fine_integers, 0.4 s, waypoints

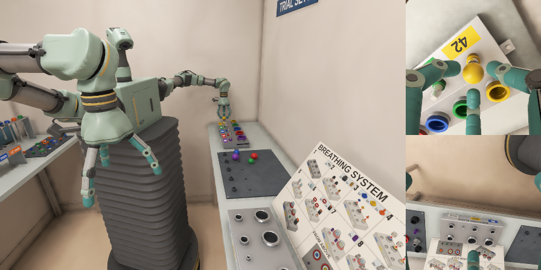R 330 -461 337, 0 0 -100, 0 100 0, 142, tips 0 -82 147, 71 41 147, -71 41 147. L 288 713 91, 0 0 -100, -21 98 0, 36, tips 0 26 146, 22 -13 147, -23 -13 147. Base. Camera 635 -763 583, -31 87 -39, 95 31 -5
32987,-46135,33703,-5,-31396,-17,14210,0,-8183,14668,7070,4080,14674,-7071,4081,14674,28797,71289,9067,3319,-31203,62,3569,0,2583,14639,2207,-1275,14670,-2276,-1300,14658,0,0,0

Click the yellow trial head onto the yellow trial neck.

32971,-46162,33696,-5,-31398,-3,14210,0,-8180,14669,7068,4079,14675,-7068,4079,14675,28746,71272,10660,3309,-31211,63,3645,0,2511,14640,2233,-1291,14665,-2310,-1327,14655,3,-2,1
